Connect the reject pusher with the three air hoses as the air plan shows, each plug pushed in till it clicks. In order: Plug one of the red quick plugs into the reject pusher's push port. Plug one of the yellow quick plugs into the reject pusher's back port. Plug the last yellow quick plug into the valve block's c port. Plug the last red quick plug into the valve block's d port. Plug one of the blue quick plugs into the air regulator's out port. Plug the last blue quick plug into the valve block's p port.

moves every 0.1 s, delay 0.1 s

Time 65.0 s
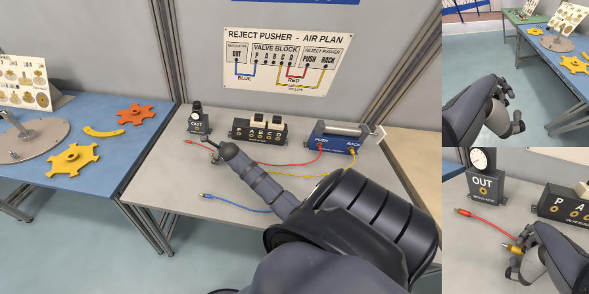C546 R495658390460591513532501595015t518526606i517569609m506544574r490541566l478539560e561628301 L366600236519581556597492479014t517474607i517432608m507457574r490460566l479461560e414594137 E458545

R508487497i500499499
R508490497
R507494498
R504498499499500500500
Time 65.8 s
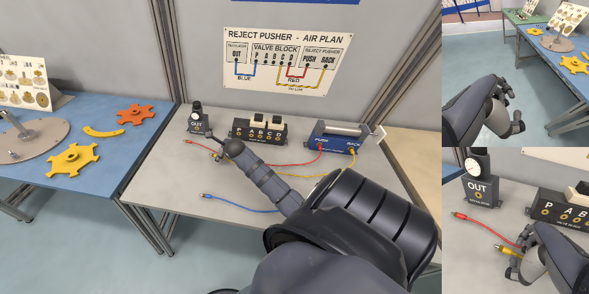C546 R499653389460591512532501595015t518526606i517568608m506544574r490541566l478539560e564627301 L366600236519581556597492479014t517474607i517432608m507457574r490460566l479461560e414594137 E458545

R489500505
R482501508500502500500
R479501511501503499500
R482504509
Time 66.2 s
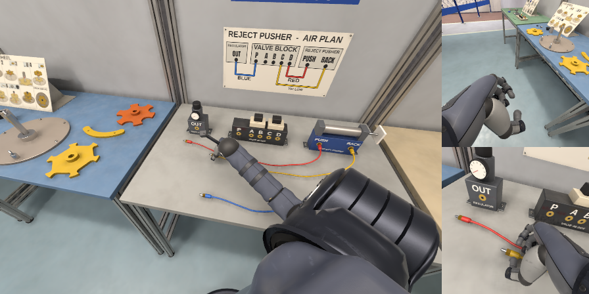C546 R494654391460591514534501594015t518526606i517568608m506544574r490541566l478539560e559628303 L366600236519581556597492479014t517474607i517432608m507457574r490460566l479461560e413594138 E458545

R489507505
R495509502
R499510500
R500509500
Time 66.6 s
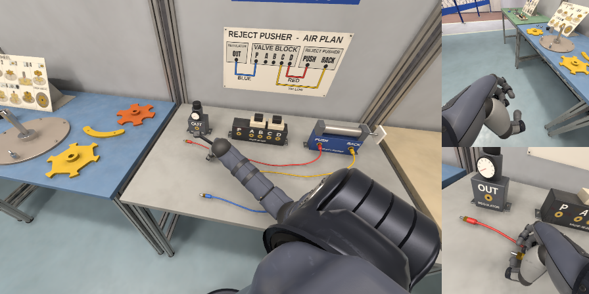C546 R489657393461591515535500594015t518526606i517568608m506544574r490541566l478539560e554628305 L366600236519581556597492479014t517474607i517432608m507457574r490460566l479461560e414594138 E458545

R501507500500501500500
R506503498
R511501496e513499497
R513500495
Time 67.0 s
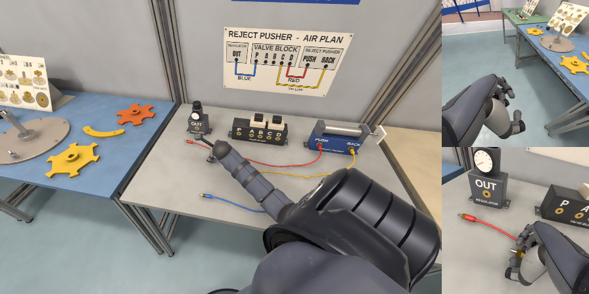C546 R490659393461591515536500593015t518526606i517568608m506543574r490541566l478539560e554629303 L366600236519581556597492479014t517474607i517432608m507457574r490460566l479461560e414594137 E458545

R512501495i500499500
R508503497
R503504499
R501504500
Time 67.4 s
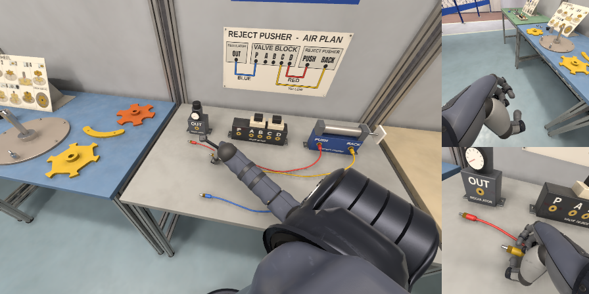C546 R494659391461591516536499593014t518526606i517567608m506543574r490541566l478539560e559629302 L366600236519581556597492479014t517474607i517432608m507457574r490460566l479461560e413594138 E458545

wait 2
R500505500t500505500i500495500
R500506500
hold
Rt500502500i500502501
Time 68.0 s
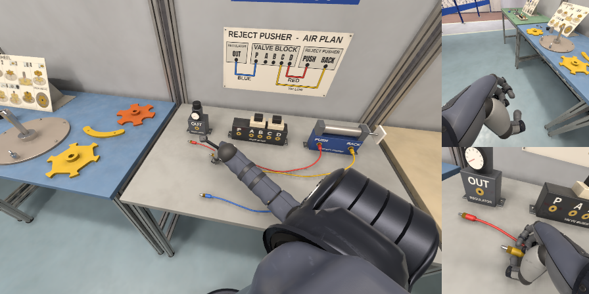C545 R494660392461591516536499593010t518529607i518565607m506543574r490541566l478539560e559629302 L366600236519581556597492479014t517474607i517432608m507457574r490460566l479461560e414594138 E458545

Rt500502500
Rt500502500
Rt500503500
Rt500503500i499501501
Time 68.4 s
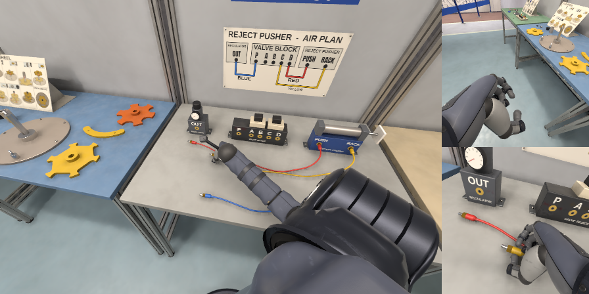C545 R494660392461591516536499593007t518532607i518565607m506544574r490541566l478539560e559629302 L366600236519581556597492479014t517474607i517432608m507457574r490460566l479461560e414594138 E458545

hold
hold
R500501501500500500500t500501500
Rt500501500
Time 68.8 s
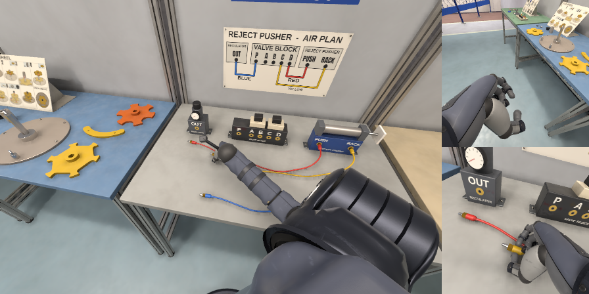C545 R494660392461591516536499593005t518535607i518565607m506544574r490541566l478539560e559629302 L366600236519581556597492479014t517474607i517432608m507457574r490460566l479461560e414594138 E458545

Rt500501500
Rt500498499i500499500m500500499
R500500500500500500500t500499499i500498500m500500497r500500498l501500498
Rr500500497
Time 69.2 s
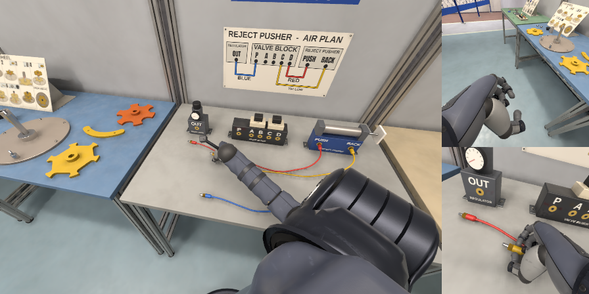C546 R494660392461591517536498593004t518536606i518565607m506543574r490541566l478539560e559629302 L366600236519581556597492479014t517474607i517432608m507457574r490460566l479461560e414594138 E458545

Rm500500497l501500497
Rm500500497r500500497
Ri500499500l500500498
Rt500499500i500500501m500500499l500500499
Rt500496500i500502500m500500502r500500502l500500501
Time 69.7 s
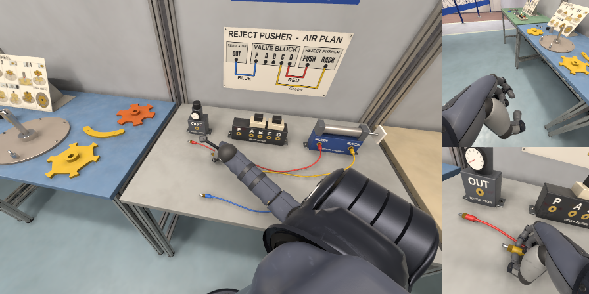C546 R494660392461591517536498593004t518535606i518563607m506544569r490540562l479539556e559629301 L366600236519581556597492479014t517474607i517432608m507457574r490460566l479461560e414594138 E458545

Rt500492502i500504501m500500505
Rt500492502l500500502
Rt500495500i499504501r500500502l500500502
Rr500500502
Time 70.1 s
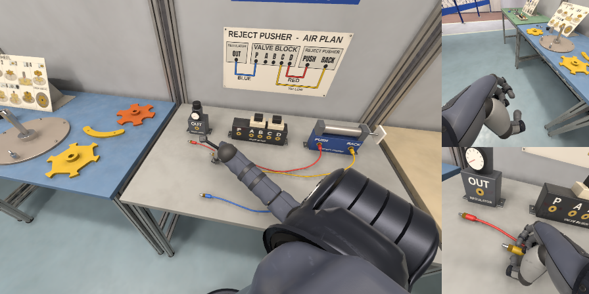C546 R494660392461591517536498593012t517528607i518566607m506543573r490540563l479539557e559629301 L366600236519581556597492479014t517474607i517432608m507457574r490460566l479461560e414594138 E458545

Rr500500502l500500502
hold
R500501500499500500500r500500501
hold
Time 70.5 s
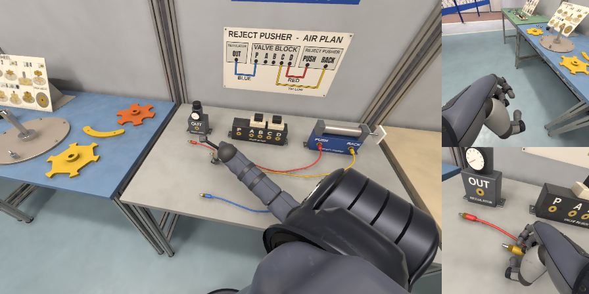C546 R494660392461591517536498593014t518526606i517568607m506544574r490540566l478539560e559629301 L366600236519581556597492479014t517474607i517432608m507457574r490460566l479461560e414594138 E458545

R502497499498500501500
R504491498
R507487498
R508486497500499500500i500499500
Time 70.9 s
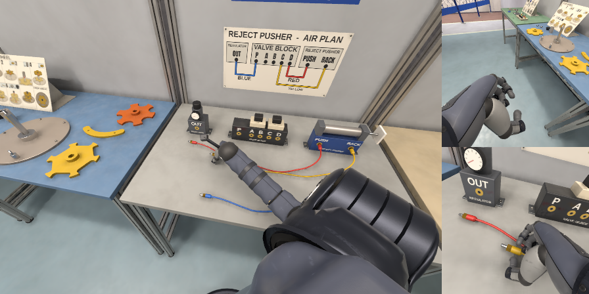C546 R495659391461591515536500593015t518526606i517568608m506544574r490540566l478539560e560628302 L366600236519581556597492479014t517474607i517432608m507457574r490460566l479461560e414594138 E458545

R508490496499499500500
R508494497
R505497499
hold
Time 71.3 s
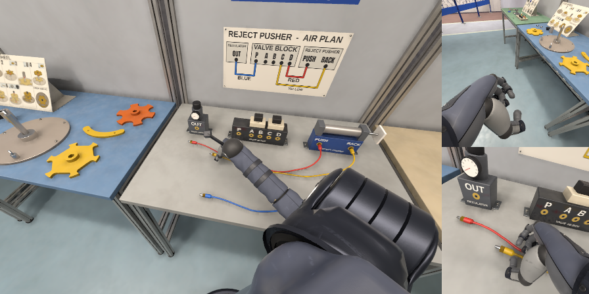C546 R499653390460591514535501594014t518526606i517568608m506544574r490540566l478539560e563627301 L366600236519581556597492479014t517474607i517432608m507457574r490460566l479461560e414594138 E458545

hold
R495500502
R489500505500501500500
R484501508501503500500
